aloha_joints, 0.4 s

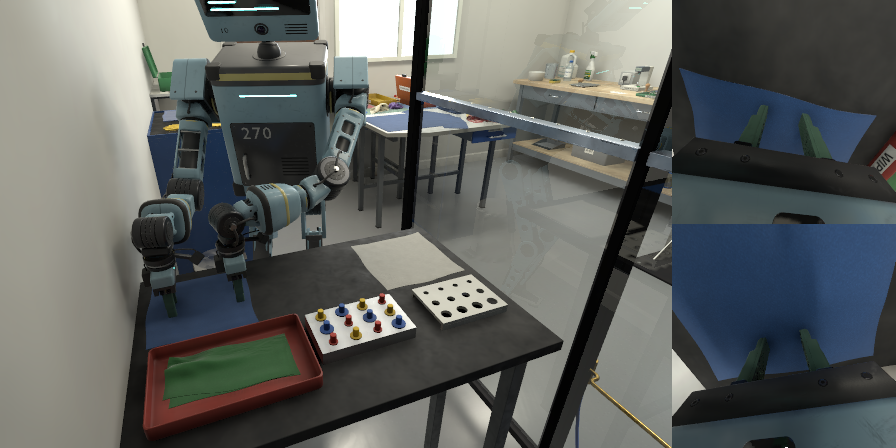R joints 52 0 -10 64 6 -103 77, 557 -201 16, -1 0 -100, 93 37 -1, 44. L joints 69 -7 -67 54 47 -89 -13, 495 -50 15, -1 1 -100, 92 38 -1, 44. Torso joints 490. Base. Camera 1325 240 629, -89 -3 -45, -3 100 -2
[1.203, -0.119, -1.177, 0.940, 0.825, -1.552, -0.233, 0.40, 0.911, -0.003, -0.172, 1.124, 0.104, -1.790, 1.347, 0.40, 0.490, 0.000, 0.000, 0.000]

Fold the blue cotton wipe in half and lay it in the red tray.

[1.201, -0.127, -1.178, 0.915, 0.823, -1.537, -0.244, 0.40, 0.913, -0.004, -0.171, 1.100, 0.103, -1.769, 1.345, 0.40, 0.490, 0.000, 0.000, 0.000]
